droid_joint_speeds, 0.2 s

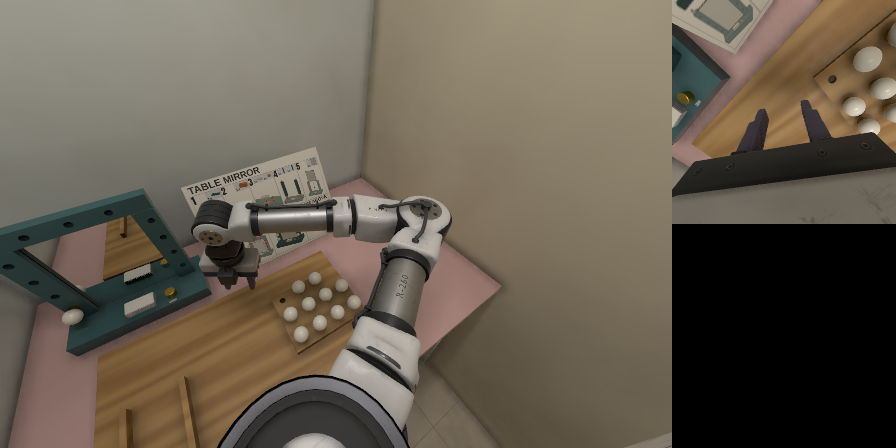R joints 44 90 -89 127 87 -86 -88, 620 146 133, 8 8 -99, -15 -98 -9, 46. Torso joints 668. Base. Head -12 44. Camera 250 -17 663, 70 -14 -70, -20 -98 0

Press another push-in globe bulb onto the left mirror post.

[0.51, -0.08, 0.05, -0.26, 0.51, -0.29, -0.38, 0.58, 0.000, 0.000, 0.000, 0.00, 0.00, 0.00]
